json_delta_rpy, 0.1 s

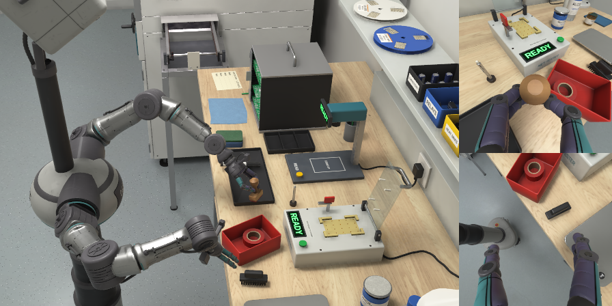R 369 -301 1053, 24 39 -89, 85 -52 0, 83, tips 0 -50 96, 8 49 97, -8 49 97. L 506 -16 1020, 61 -51 -60, -64 -77 1, 5, tips 0 8 95, 8 -8 96, -8 -9 97. Camera 275 -1285 2121, 10 79 -60, 99 -12 1

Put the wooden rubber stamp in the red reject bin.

{"left": {"position": {"x": -4.7, "y": -21.2, "z": -0.1}, "rotation": {"roll": 0.1, "pitch": 0.0, "yaw": -3.9}, "grip": 0.00}}
